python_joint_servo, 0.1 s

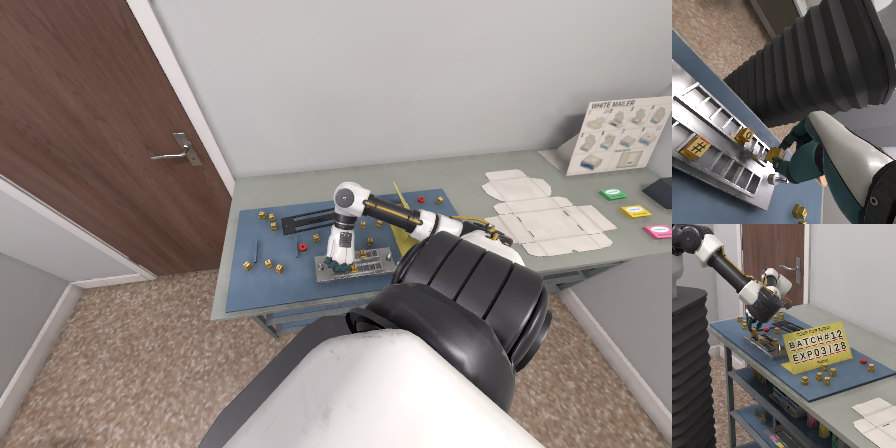R joints -12 52 121 93 -99 -119, 257 -277 931, 21 28 -94, -79 61 1, 4, tips 15 33 124, 16 58 126, 6 45 63, -11 43 56, -22 42 51. Torso joints 453. Base. Head -46 53. Camera 42 -59 1548, 42 -43 -80, -72 -70 0
arm.servo_j([-0.201, 0.901, 2.107, 1.621, -1.724, -2.074])
arm.gripper.move(0.004)
arm.move_thumb(0.015, 0.033, 0.124)
arm.move_index(0.016, 0.058, 0.126)
arm.move_middle(0.006, 0.045, 0.063)
arm.move_ring(-0.011, 0.043, 0.056)
arm.move_little(-0.022, 0.042, 0.051)
torso.move(0.453)
base.move(0.000, 0.000, 0.000)
head.move(-0.800, 0.921)

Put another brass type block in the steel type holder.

arm.servo_j([-0.206, 0.880, 2.095, 1.599, -1.725, -2.081])
arm.gripper.move(0.000)
arm.move_thumb(0.017, 0.046, 0.120)
arm.move_index(0.018, 0.045, 0.121)
arm.move_ring(-0.011, 0.043, 0.055)
